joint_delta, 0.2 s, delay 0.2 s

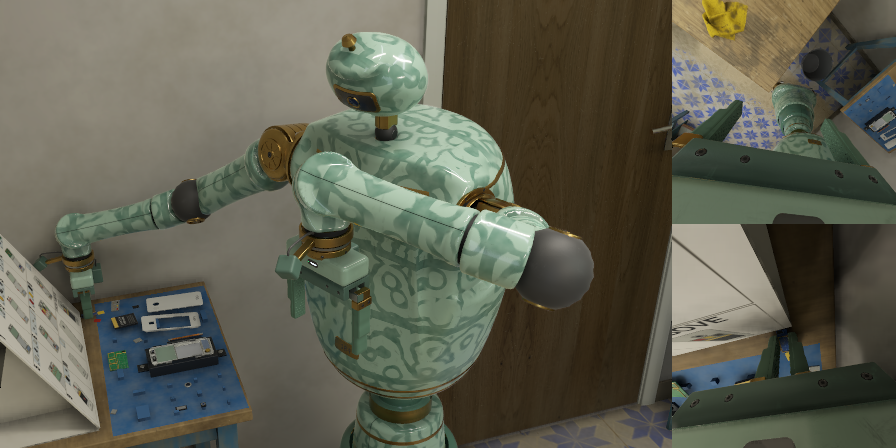R joints 16 54 10 40 78 -92 7, 294 -710 13, -1 0 -100, -43 -90 0, 14. L joints 125 47 -91 119 -104 121 -148, 368 184 436, 0 0 -100, 0 -100 0, 110. Torso joints 357. Base. Camera 1017 880 1074, -62 -64 -45, -72 69 -1

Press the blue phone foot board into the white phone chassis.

R254517630809609390834497 L500500500499500500500500 B500500500
